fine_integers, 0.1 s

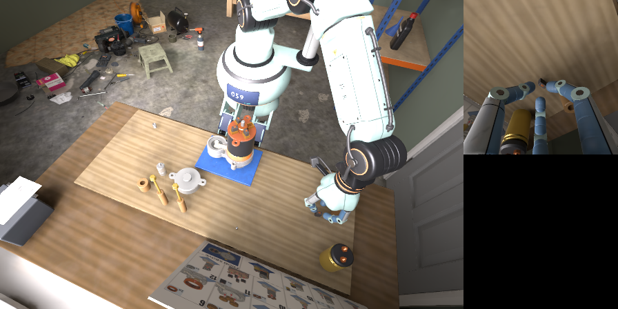R 473 375 863, 0 0 -100, -35 94 0, 23, tips 0 -19 147, 17 9 147, -17 9 147. Base. Camera 782 206 1438, -54 -17 -82, -36 93 4
47322,37545,86252,-5553,30919,63,2275,0,-1905,14659,1723,940,14670,-1702,941,14662,0,0,0

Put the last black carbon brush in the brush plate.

47325,37644,85552,-4742,31053,63,2287,0,-1914,14658,1735,939,14666,-1715,937,14658,0,-1,0
